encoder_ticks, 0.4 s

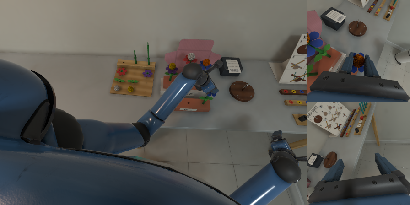R joints 30 -15 128 0 -58 -158, 454 -432 962, 71 -41 -57, -65 -70 -30, 94. L joints -23 21 101 18 -82 158, 594 -81 1007, 44 -52 -73, -76 -65 0, 33. Torso joints 695. Base. Camera 91 26 1604, 45 19 -87, 39 -92 0
2390,1878,3506,2049,1385,247,94,1781,2285,3199,2250,1110,3842,33,695,0,0,2048

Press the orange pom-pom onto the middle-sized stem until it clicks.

2387,1883,3500,2045,1384,250,94,1783,2276,3166,2254,1148,3828,0,695,0,0,2048
